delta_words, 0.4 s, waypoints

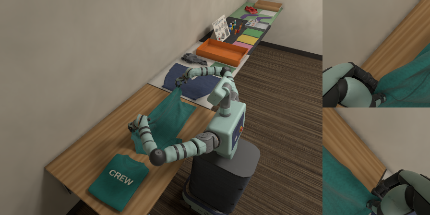R 154 1127 1487, 1 100 0, -83 1 55, 0, tips 15 38 102, 19 49 105, 7 47 105. L -199 1126 962, 0 100 0, 83 0 -56, 0, tips 14 -36 102, 17 -49 105, 5 -47 104. Base. Camera 1302, 0 68 73, 100 0 0

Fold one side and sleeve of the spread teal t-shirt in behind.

R left 40 down 48 away 28 tipaway 0t504530479i497473485m498488493 L left 41 down 49 away 27 tipaway 0t504468479i499527485m499511494 B500500500
